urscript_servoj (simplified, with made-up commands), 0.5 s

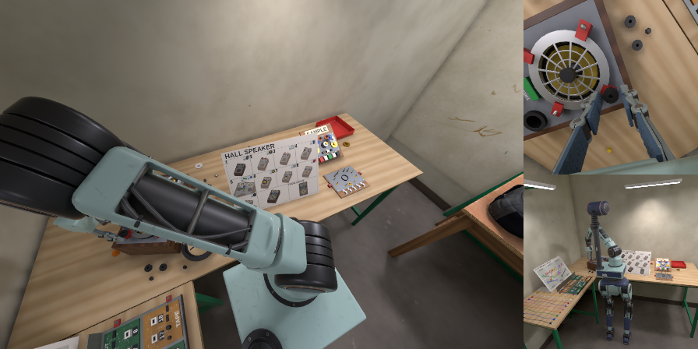R joints -61 46 -12 83 11 52 163, 381 459 957, 1 0 -100, -88 47 -1, 33. Torso joints 419. Base. Head -24 52. Camera -12 104 1549, 56 -25 -79, -41 -91 0
servoj([-1.0612, 0.7965, -0.2170, 1.4461, 0.1902, 0.9140, 2.8481])
rq_move(194)
set_torso([0.419])
set_base([0.000, 0.000, 0.0000])
set_head([-0.4205, 0.9089])

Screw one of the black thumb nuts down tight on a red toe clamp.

servoj([-0.9154, 0.7836, 0.0057, 1.4506, -0.0072, 0.9007, 1.9996])
set_base([0.000, 0.000, -0.0001])
set_head([-0.4194, 0.9083])
